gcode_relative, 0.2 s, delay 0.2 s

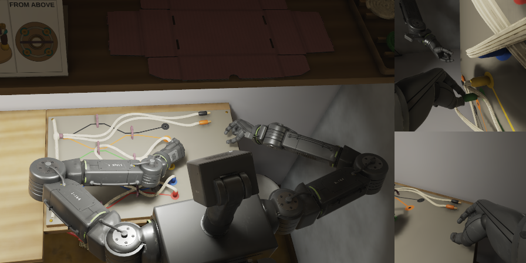R 454 -231 52, 8 57 -82, 99 -14 0, 13, tips 12 21 105, 13 58 106, 6 36 62, -8 34 56, -18 33 50. L 455 -30 46, 79 -8 -60, 0 99 -13, 0, tips 4 -32 104, 13 -46 106, 6 -36 57, -8 -35 50, -18 -34 46. Base. Camera -323 307 1385, 50 -27 -82, -28 -95 14

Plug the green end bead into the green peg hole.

T1 G91 G1 X0.4 Y0.0 Z-0.2 A0.0 B0.0 C0.0 S13.0
T2 G91 G1 X0.2 Y0.1 Z5.1
T2 M100 (ring) 0.1 -0.1 1.2
